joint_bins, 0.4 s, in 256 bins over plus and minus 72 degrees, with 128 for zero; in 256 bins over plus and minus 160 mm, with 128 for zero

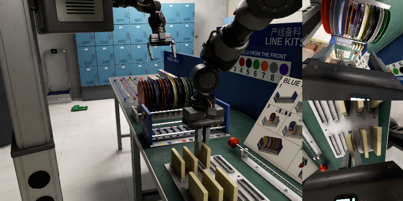R joints 71 47 -123 116 -50 -31 75, 334 -320 80, 1 0 -100, -97 24 0, 10. L joints 92 43 -107 95 -55 24 43, 524 215 293, -12 -48 -87, 97 -24 0, 110. Torso joints 923. Base. Camera -99 -819 413, 45 85 -28, 88 -47 -3

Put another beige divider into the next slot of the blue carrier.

137 108 133 128 114 136 153 0 128 128 128 128 128 128 128 255 129 128 128 128
